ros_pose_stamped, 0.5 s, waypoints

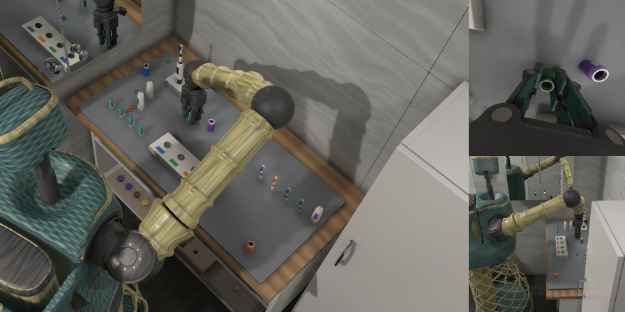R 743 -15 55, 0 0 -100, -37 -93 0, 24. Base. Camera -406 -568 1688, 54 17 -82, 47 -88 13
pose: {position: {x: 0.7429, y: -0.0149, z: 0.0551}, orientation: {x: -0.982, y: 0.187, z: -0.002, w: 0.001}}
gripper: {position: 0.0242}
base: {forward: 0.0000, left: 0.0000, turn_left: 0.000}

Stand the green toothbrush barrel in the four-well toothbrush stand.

pose: {position: {x: 0.7180, y: -0.0225, z: 0.0889}, orientation: {x: -0.983, y: 0.186, z: -0.002, w: 0.002}}
gripper: {position: 0.0000}
base: {forward: -0.0002, left: 0.0000, turn_left: 0.001}
